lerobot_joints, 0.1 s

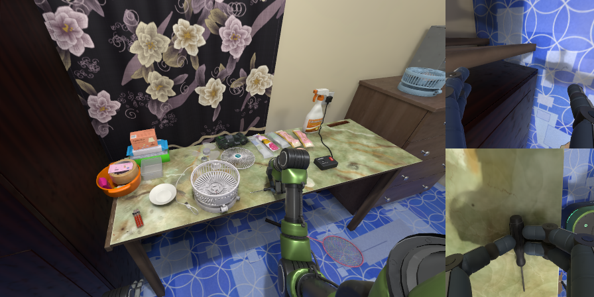R joints 22 22 111 12 -95 166, 570 -390 725, 0 0 -100, -100 4 0, 8, tips 0 -14 129, 12 12 130, -12 11 130. L joints -1 -15 105 0 -100 -1, 413 216 439, 50 -1 -87, -86 2 -50, 126, tips 0 75 145, 12 -74 147, -12 -74 147. Torso joints 335. Camera 115 -26 1354, 76 -23 -61, -29 -96 0
{"right_j1.pos": 21.6, "right_j2.pos": 21.8, "right_j3.pos": 111.4, "right_j4.pos": 12.1, "right_j5.pos": -94.7, "right_j6.pos": 165.9, "right_grip.pos": 6, "right_thumb_x.pos": 0.0, "right_thumb_y.pos": -13.6, "right_thumb_z.pos": 129.5, "right_index_x.pos": 11.5, "right_index_y.pos": 11.7, "right_index_z.pos": 129.7, "right_middle_x.pos": -11.5, "right_middle_y.pos": 11.2, "right_middle_z.pos": 130.4, "left_j1.pos": -0.8, "left_j2.pos": -15.2, "left_j3.pos": 105.4, "left_j4.pos": -0.3, "left_j5.pos": -100.0, "left_j6.pos": -0.6, "left_grip.pos": 100, "left_thumb_x.pos": 0.0, "left_thumb_y.pos": 75.2, "left_thumb_z.pos": 145.4, "left_index_x.pos": 11.5, "left_index_y.pos": -74.1, "left_index_z.pos": 146.5, "left_middle_x.pos": -11.5, "left_middle_y.pos": -74.1, "left_middle_z.pos": 146.5, "t1.pos": 334.5}

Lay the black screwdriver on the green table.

{"right_j1.pos": 21.6, "right_j2.pos": 21.8, "right_j3.pos": 111.4, "right_j4.pos": 12.1, "right_j5.pos": -94.6, "right_j6.pos": 165.8, "right_grip.pos": 0, "right_thumb_x.pos": 0.0, "right_thumb_y.pos": -5.2, "right_thumb_z.pos": 125.2, "right_index_x.pos": 11.5, "right_index_y.pos": 2.4, "right_index_z.pos": 123.6, "right_middle_x.pos": -11.5, "right_middle_y.pos": 3.8, "right_middle_z.pos": 125.3, "left_j1.pos": -0.8, "left_j2.pos": -15.2, "left_j3.pos": 105.4, "left_j4.pos": -0.3, "left_j5.pos": -100.0, "left_j6.pos": -0.6, "left_grip.pos": 100, "left_thumb_x.pos": 0.0, "left_thumb_y.pos": 75.2, "left_thumb_z.pos": 145.4, "left_index_x.pos": 11.5, "left_index_y.pos": -74.1, "left_index_z.pos": 146.5, "left_middle_x.pos": -11.5, "left_middle_y.pos": -74.1, "left_middle_z.pos": 146.5, "t1.pos": 334.5}
